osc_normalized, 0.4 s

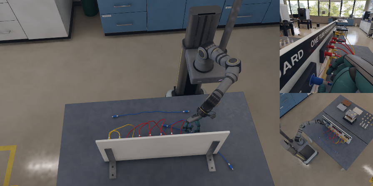R 657 -210 238, 66 -7 -75, -11 -99 -1, 15, tips 14 20 91, 14 59 91, 5 37 64. Base. Camera 1230 -485 1574, -54 0 -84, 6 100 -3

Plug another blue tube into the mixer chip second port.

[-0.116, 0.000, 0.128, 0.000, 0.000, 0.000, 0.63, 0.000, 0.000, 0.000, 0.000, 0.000, 0.000, 0.002, -0.002, -0.008, 0.000, 0.000, 0.000]
